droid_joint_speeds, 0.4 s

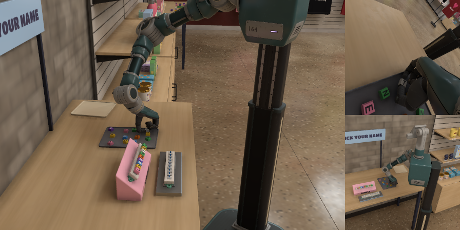R joints 18 62 -54 84 83 -88 -150, 273 -373 1, 0 0 -100, -96 29 0, 10, tips 17 29 106, 17 65 108, 7 43 74, -10 40 66, -21 39 60. Torso joints 860. Base. Camera 1329 456 678, -76 -51 -41, -56 83 2

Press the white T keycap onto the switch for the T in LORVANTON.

[0.00, -0.01, 0.00, -0.02, 0.01, 0.00, 0.00, 0.95, 0.000, 0.005, -0.003, 0.000, -0.010, -0.002, 0.000, 0.000, 0.000, 0.000, 0.000, 0.000, 0.000, 0.000, 0.000, 0.000, 0.000, 0.000, 0.000]
